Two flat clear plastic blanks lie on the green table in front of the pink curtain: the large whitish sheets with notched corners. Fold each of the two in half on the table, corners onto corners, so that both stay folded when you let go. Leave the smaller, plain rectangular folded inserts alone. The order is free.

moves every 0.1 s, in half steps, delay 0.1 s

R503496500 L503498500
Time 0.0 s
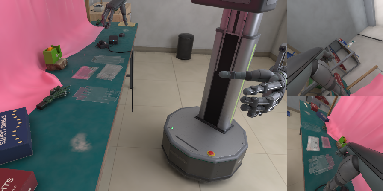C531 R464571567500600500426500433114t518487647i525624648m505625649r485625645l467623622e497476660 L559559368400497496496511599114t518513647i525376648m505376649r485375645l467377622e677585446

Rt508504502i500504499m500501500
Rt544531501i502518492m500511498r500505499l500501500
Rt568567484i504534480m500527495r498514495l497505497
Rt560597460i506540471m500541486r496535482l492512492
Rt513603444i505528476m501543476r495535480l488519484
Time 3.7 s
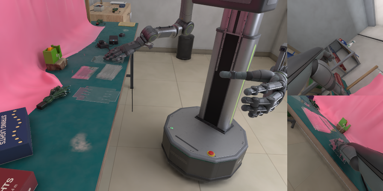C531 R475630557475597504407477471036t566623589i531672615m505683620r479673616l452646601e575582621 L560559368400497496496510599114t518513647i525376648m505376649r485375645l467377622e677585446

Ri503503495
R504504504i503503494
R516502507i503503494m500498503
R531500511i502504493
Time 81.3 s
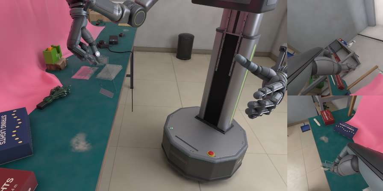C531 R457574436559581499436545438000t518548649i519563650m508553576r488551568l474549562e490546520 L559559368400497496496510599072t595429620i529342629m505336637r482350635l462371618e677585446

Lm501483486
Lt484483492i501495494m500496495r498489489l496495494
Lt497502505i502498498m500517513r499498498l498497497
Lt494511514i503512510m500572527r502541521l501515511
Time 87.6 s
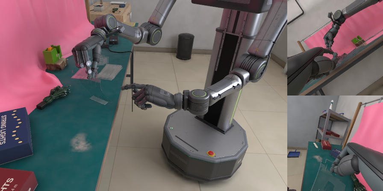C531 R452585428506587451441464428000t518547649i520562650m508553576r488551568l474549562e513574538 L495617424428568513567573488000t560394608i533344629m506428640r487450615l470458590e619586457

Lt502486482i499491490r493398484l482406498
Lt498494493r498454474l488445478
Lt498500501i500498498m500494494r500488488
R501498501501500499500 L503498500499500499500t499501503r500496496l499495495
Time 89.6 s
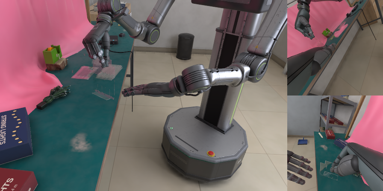C531 R465581446518593468438486423000t518547649i520562650m508553576r488551568l474549562e516579546 L510618420476597504577521440036t566377588i532329615m505317622r479328616l453354601e610579444

R547528561458500528500
R545534559458500528500
R544542558458500528500
R544548558456500530500
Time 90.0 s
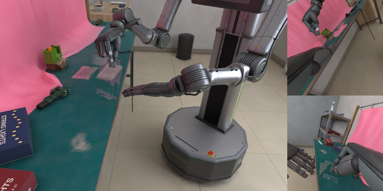C531 R471585455505585448442460429000t518547649i520562650m508553576r488551568l474549562e534588562 L510618420477597504577521439036t566377588i532329615m505317622r479328616l453354601e609579444

R541554555459500530500
R539556554460500528500
R531558548465502524500
R527558541469502520500
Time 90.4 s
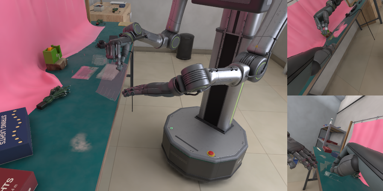C531 R477592462493572431451438439000t518546650i520562650m508553576r488551568l474549562e551592575 L510618420477597504577521439036t566377588i532329615m505317622r479328616l453354601e609579444

R521558535476502516500
R518560530482502513500
R516558527487502510500
R513556521492502506500
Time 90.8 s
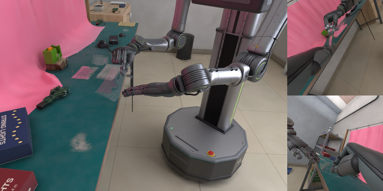C531 R480601467487562423456426448000t518546650i520561650m508553576r488551568l474549562e558593580 L510618420477597504577521439036t566377588i532329615m505317622r479328616l453354601e609579444

R510546516
hold
hold
hold
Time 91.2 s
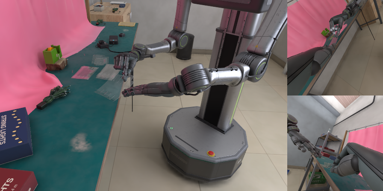C531 R481608469485559421457424451000t518546650i520561650m508553576r488551568l474549562e560593581 L510618420477597504577521439036t566377588i532329615m505317622r479328616l453354601e609579444

R501500501
hold
hold
L486502523
L470506547
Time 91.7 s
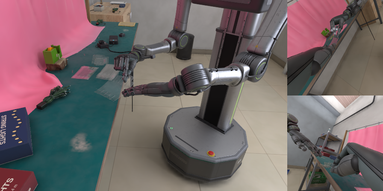C531 R482608469485559421457424451000t518546650i520561650m508553576r488551568l474549562e560593581 L510618420477597504577521439036t566377588i532329615m505317622r479328616l453354601e609579444

L456510566
L452510571
L455514565
L462518552
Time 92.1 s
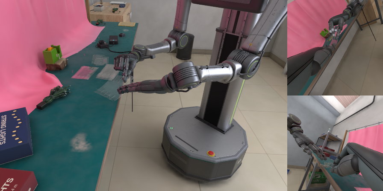C531 R481608469485559421457424451000t518546650i520561650m508553576r488551568l474549562e560593581 L503620430477597504577520439036t566377588i532329615m505317622r479328616l453354601e603579452

L473526535
L483532520
L487532507500500500500
L489528497
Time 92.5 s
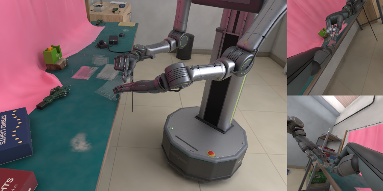C531 R481608469485559421457424451000t518546650i520561650m508553576r488551568l474549562e560593581 L499625435477597504577520439036t566377588i532329615m505317622r479328616l453354601e601578455

L486518486
L484510479
L482504473
L483500472
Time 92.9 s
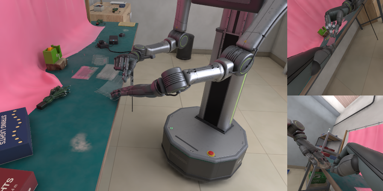C531 R481608469485559421457424451000t518546650i520561650m508553576r488551568l474549562e560593581 L496628432477597504577520439036t566377588i532329615m505317622r479328616l453354601e598576451

L480496472
L482494476
L480488486
L482482496
